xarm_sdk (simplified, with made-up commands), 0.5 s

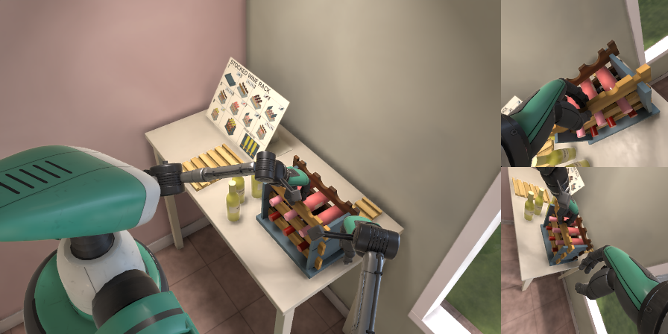R 481 -226 332, 1 1 -100, 70 71 1, 27, tips 15 26 125, 24 68 126, 6 67 125, -10 40 66, -22 39 59. L 553 28 216, 3 2 -100, -100 -1 -3, 7, tips 15 -37 123, 23 -59 125, 7 -59 125, -10 -42 57, -21 -38 54. Base. Camera 10 -509 1093, 41 58 -70, 82 -57 1
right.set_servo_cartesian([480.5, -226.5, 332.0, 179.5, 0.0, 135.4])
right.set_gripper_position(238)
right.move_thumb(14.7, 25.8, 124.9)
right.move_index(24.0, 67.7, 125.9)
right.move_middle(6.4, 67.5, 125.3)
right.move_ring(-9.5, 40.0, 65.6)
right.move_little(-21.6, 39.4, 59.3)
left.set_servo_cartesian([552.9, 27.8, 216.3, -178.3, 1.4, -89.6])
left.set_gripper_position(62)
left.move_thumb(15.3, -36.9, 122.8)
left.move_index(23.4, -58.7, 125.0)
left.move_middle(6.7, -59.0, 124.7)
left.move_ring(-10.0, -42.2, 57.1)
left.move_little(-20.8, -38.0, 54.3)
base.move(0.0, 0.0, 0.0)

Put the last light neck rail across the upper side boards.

right.set_servo_cartesian([480.5, -226.3, 332.4, 179.5, 0.0, 135.4])
right.set_gripper_position(240)
right.move_thumb(14.8, 25.4, 124.9)
right.move_middle(6.4, 67.9, 125.3)
right.move_ring(-9.5, 40.0, 65.4)
right.move_little(-21.4, 39.1, 59.1)
left.set_servo_cartesian([551.4, 26.8, 215.7, -178.3, 1.4, -89.7])
left.set_gripper_position(173)
left.move_thumb(15.2, -28.2, 123.8)
left.move_index(23.6, -66.9, 125.3)
left.move_middle(6.7, -67.1, 125.0)
left.move_ring(-10.0, -40.2, 59.1)
left.move_little(-20.8, -38.0, 56.3)
